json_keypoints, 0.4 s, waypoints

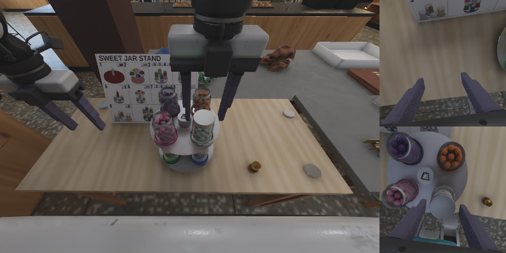R 350 -35 273, 0 1 -100, 0 -100 -1, 68. L 381 316 189, 0 0 -100, 1 -100 0, 76. Base. Head 0 53. Camera 144 0 495, 60 0 -80, 0 -100 0
{"right": {"points": [349.9, -35.9, 393.1, 349.4, 8.5, 273.4, 349.7, -79.0, 272.9]}, "left": {"points": [380.5, 315.2, 309.2, 381.1, 267.5, 189.1, 380.5, 363.5, 189.4]}, "base": [0.0, 0.0, 0.000], "head": [0.001, 0.921]}

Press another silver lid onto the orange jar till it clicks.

{"right": {"points": [346.5, -59.9, 448.2, 346.0, -16.6, 328.0, 346.4, -104.1, 328.3]}, "left": {"points": [380.4, 315.3, 309.2, 381.0, 267.6, 189.1, 380.4, 363.6, 189.3]}, "base": [-0.2, 0.0, 0.000]}
